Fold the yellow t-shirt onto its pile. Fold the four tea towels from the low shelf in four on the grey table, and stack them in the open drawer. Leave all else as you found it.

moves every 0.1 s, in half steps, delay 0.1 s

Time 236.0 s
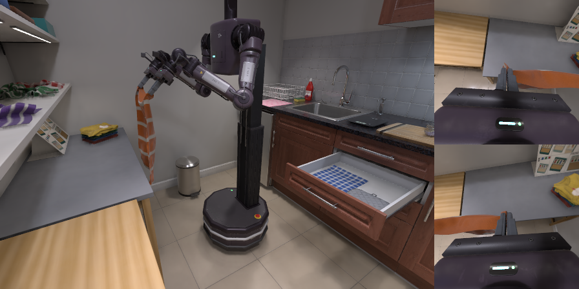C523 R388541558439571465453504588002e476555625 L421541496437571470454496589002e530550499

hold
hold
hold
hold
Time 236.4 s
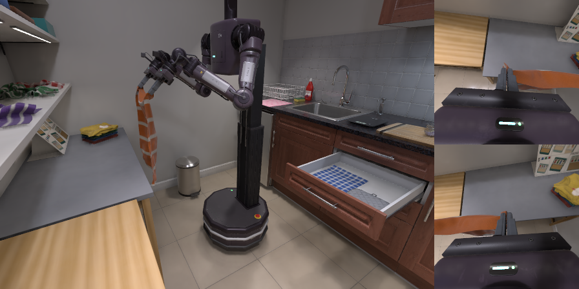C523 R388541558439571465453503588002e476555625 L421541496437571470454496589002e530550498

hold
hold
hold
hold
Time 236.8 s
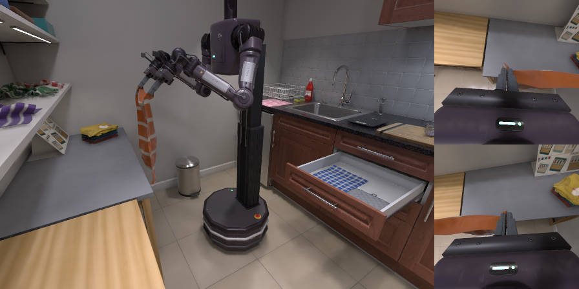C523 R388541558439571465453504588002e476555625 L421541496437571470454496589002e530550498

hold
hold
hold
hold
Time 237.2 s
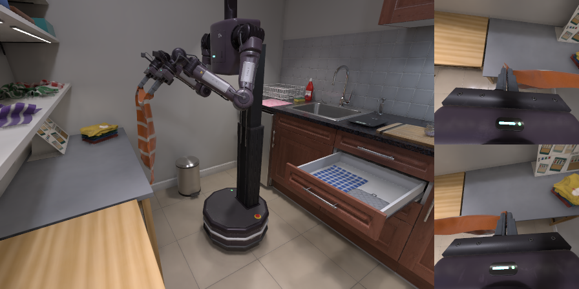C523 R388541558439571465453504588002e476555625 L421541496437571470454496589002e530550498

hold
hold
hold
hold
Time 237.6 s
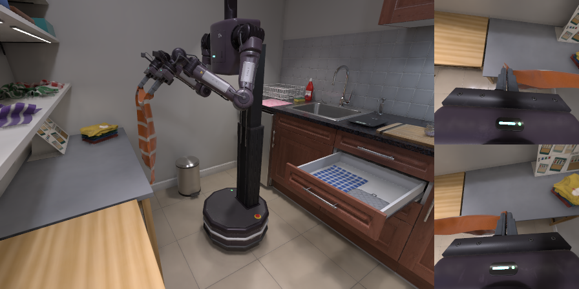C523 R388541558439571465453504588002e476555625 L421541496436571470454496589002e530550498

hold
hold
hold
hold
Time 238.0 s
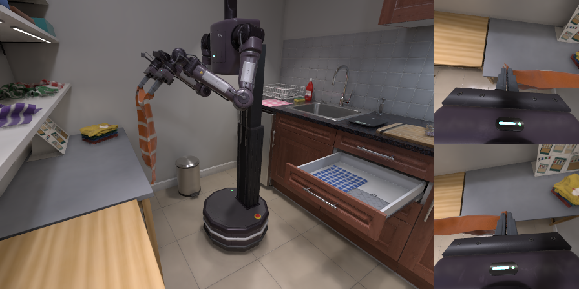C523 R388541558439571465453504588002e476555625 L421541496436571470454496589002e530550498

hold
B501500500
B507500500
B516501501
R498500500 B524501502
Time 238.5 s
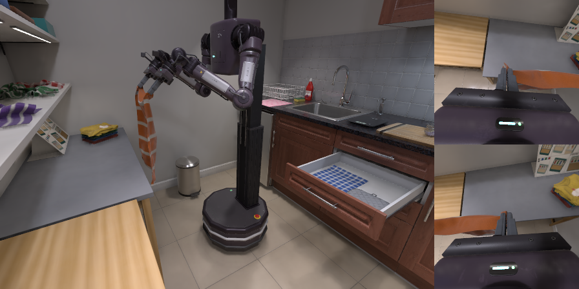C523 R387540558438570465453504588002e475555625 L420540496436571470454496589002e529550498

B531501502
B538501502
B543502502
L504498501 B546502502
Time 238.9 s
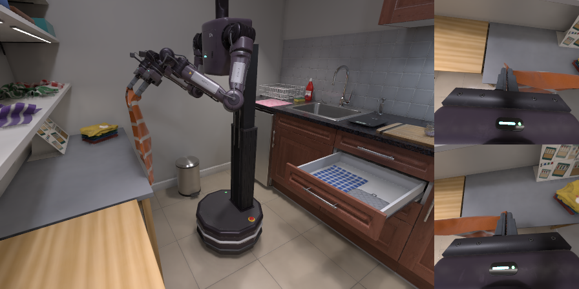C523 R373541549439571464453503588002e463555617 L406541487437571470454496588002e518550492

B547502503
B547502503
B545502502
B543501502
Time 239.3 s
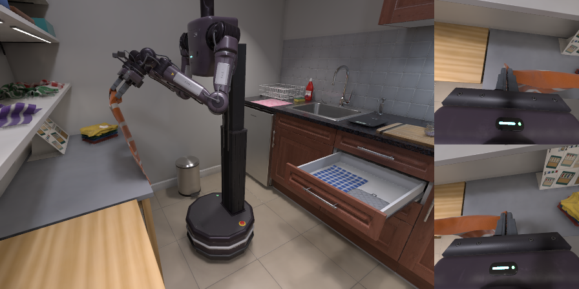C523 R355541538439571464452504588002e445555607 L389541475437571469453496588002e500550481

B538501502
B532501502
B525501502
B518501501
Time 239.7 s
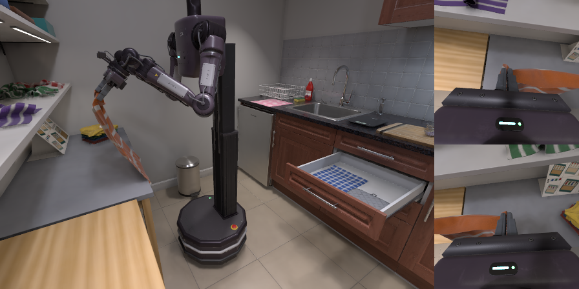C523 R341541529439571464452504587002e430555598 L375541467437571469452496588002e486550472

B509501500
hold
hold
hold
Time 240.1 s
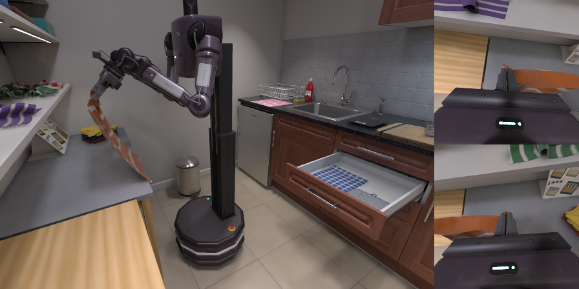C523 R339540527439571464452503587002e426555595 L373541465437571469452496588002e482550469

hold
hold
hold
hold
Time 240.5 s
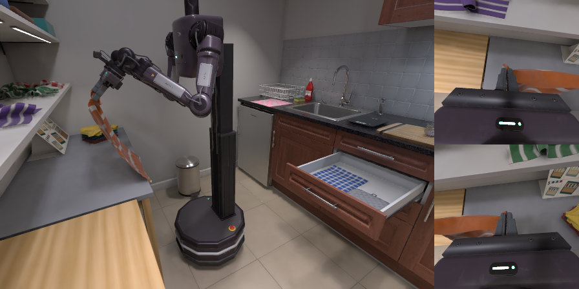C523 R338541527439571464452503587002e426555595 L373541465437571469452496588002e482550470

hold
hold
hold
hold
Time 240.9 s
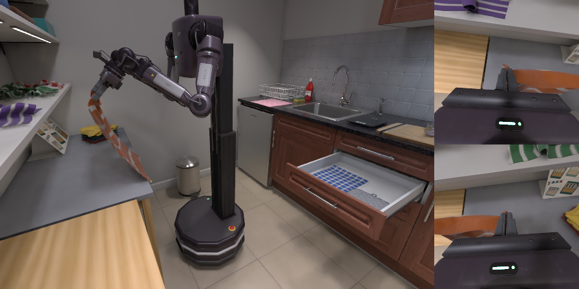C523 R339540527439571464452504587002e426555595 L373540465437571469452496588002e482550470

hold
hold
hold
hold
hold
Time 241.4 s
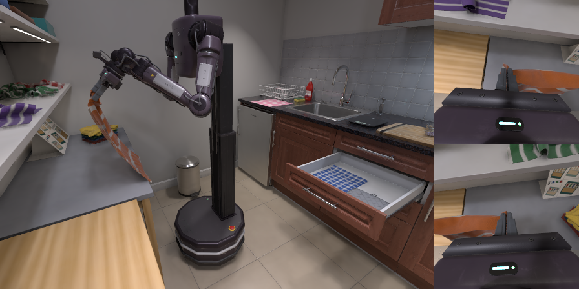C523 R338541527439571464452504587002e426555595 L373541465437571469452496588002e482550470

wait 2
L502498500
R502492500 L500492500
R500486500 L500486500
R500482500 L498482500
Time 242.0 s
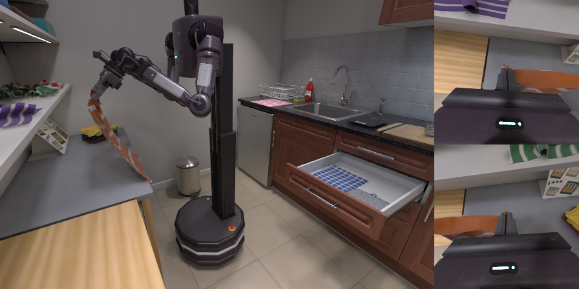C523 R338540527439571464452503587002e425555595 L372540465437571469452496588002e481550470

R500482500500502500500 L498480500500500502500
R500482502 L498482500
R501484502 L500486500
R502490500 L502490500
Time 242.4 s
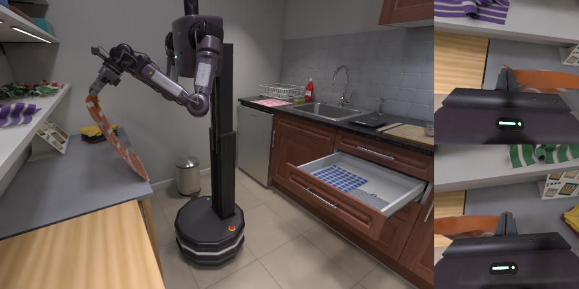C523 R338536527439571464452503588002e424554592 L372536464437571469452496588002e479549470

hold
hold
hold
hold
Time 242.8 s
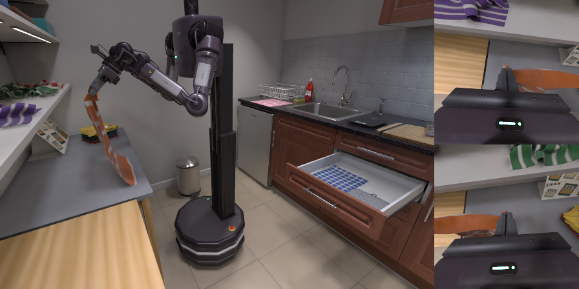C523 R338535527439571464452503588002e423554591 L372535464437571469452496588002e478549470

hold
hold
hold
hold
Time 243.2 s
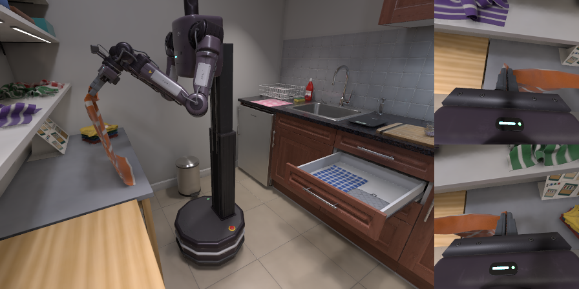C523 R338535527439571464452503588002e423554591 L371535464437571469452496588002e478549470

hold
R502500500
hold
hold
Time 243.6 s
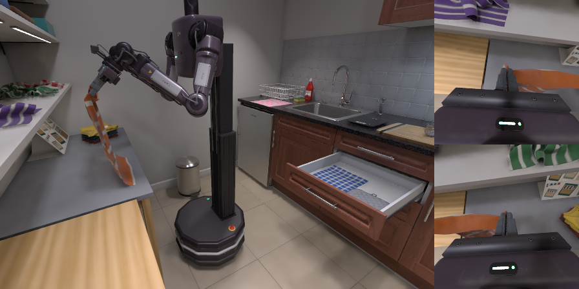C523 R338536526439571464452503588002e423554591 L372535464437571469452496588002e478549470

hold
hold
hold
hold
